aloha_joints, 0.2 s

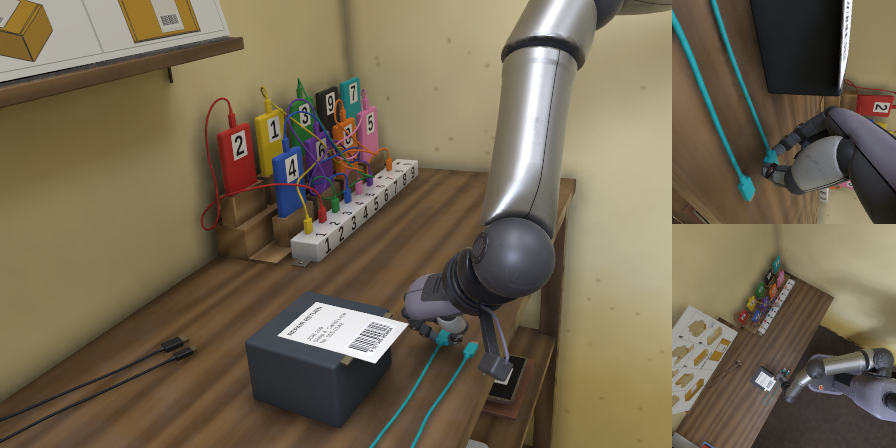R joints 92 -13 38 71 81 80 -78, 485 -9 21, -22 -50 -84, 91 -41 0, 3, tips 12 28 104, 14 52 106, 5 37 57, -8 34 51. Torso joints 825. Base. Camera 524 609 419, 11 -92 -38, -99 -9 -8
[1.604, -0.229, 0.657, 1.233, 1.417, 1.402, -1.362, 0.04, 0.012, 0.028, 0.104, 0.014, 0.052, 0.106, 0.005, 0.037, 0.057, -0.008, 0.034, 0.051, 0.825, 0.000, 0.000, 0.000]

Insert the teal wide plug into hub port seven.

[1.651, -0.214, 0.677, 1.280, 1.432, 1.416, -1.363, 0.00, 0.013, 0.034, 0.102, 0.015, 0.045, 0.104, 0.005, 0.037, 0.054, -0.008, 0.034, 0.049, 0.825, 0.000, 0.000, 0.000]
